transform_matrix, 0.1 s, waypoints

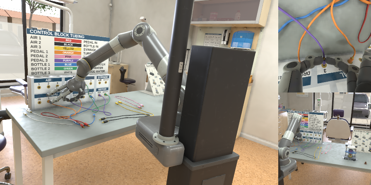R 702 381 890, 36 28 -89, -30 94 18, 5, tips 0 -16 158, 30 123 159, 0 12 160, -30 126 155. Base. Camera -573 540 1283, 87 -44 -24, -43 -90 10
matrix: -0.886 -0.297 0.356 0.702 -0.202 0.939 0.280 0.381 -0.418 0.175 -0.892 0.890; gripper: 0.005; thumb: 0.000 -0.016 0.158; index: 0.030 0.123 0.159; middle: 0.000 0.012 0.160; ring: -0.030 0.126 0.155
base: 0.000 0.000 0.000

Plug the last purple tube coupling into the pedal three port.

matrix: -0.886 -0.293 0.360 0.707 -0.198 0.940 0.278 0.383 -0.420 0.175 -0.891 0.889; gripper: 0.000; thumb: 0.000 0.000 0.148; index: 0.030 0.126 0.155; middle: 0.000 -0.012 0.143
base: -0.001 0.000 0.000
